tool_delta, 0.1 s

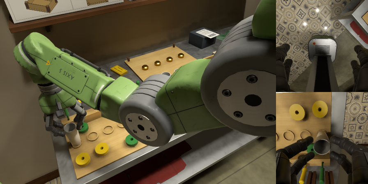R -242 453 401, 1 100 0, -89 0 -46, 33, tips 19 -24 146, 18 24 146, -18 24 146, -18 -25 146. L -199 335 69, 0 100 0, 39 0 92, 126, tips 18 74 147, 18 -74 147, -18 -74 147, -18 74 147. Base. Camera 554, -4 63 77, 100 6 0

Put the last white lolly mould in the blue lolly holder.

R500500510500500500491t499507500i500495500m500496500r500507500 L500500500500500500500 B500500500
